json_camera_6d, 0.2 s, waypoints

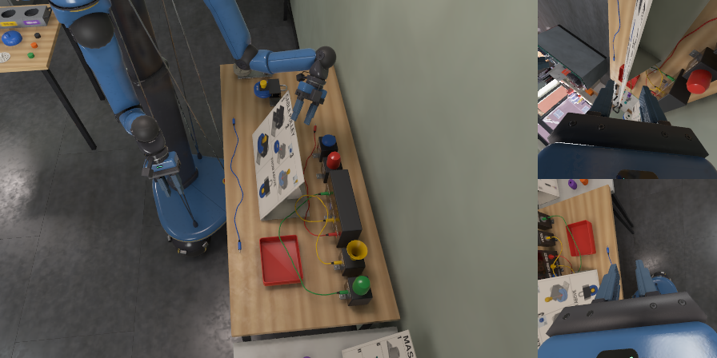R -296 36 1239, 23 79 56, -97 23 8, 30. L 115 -214 1412, -34 90 28, 87 19 46, 45. Base. Camera 1379, 0 -53 -85
{"right": {"position": [-0.296, 0.036, 1.239], "rotation": [0.068, 0.563, -0.823, -0.970, 0.230, 0.077], "gripper": 0.030}, "left": {"position": [0.115, -0.214, 1.412], "rotation": [-0.363, -0.402, 0.841, 0.866, 0.189, 0.464], "gripper": 0.045}, "base": [0.000, 0.000, 0.000]}

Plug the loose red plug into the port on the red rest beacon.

{"right": {"position": [-0.296, 0.036, 1.239], "rotation": [0.068, 0.563, -0.824, -0.970, 0.230, 0.077], "gripper": 0.030}, "left": {"position": [0.113, -0.210, 1.414], "rotation": [-0.362, -0.402, 0.841, 0.866, 0.189, 0.463], "gripper": 0.045}, "base": [0.000, 0.000, 0.000]}
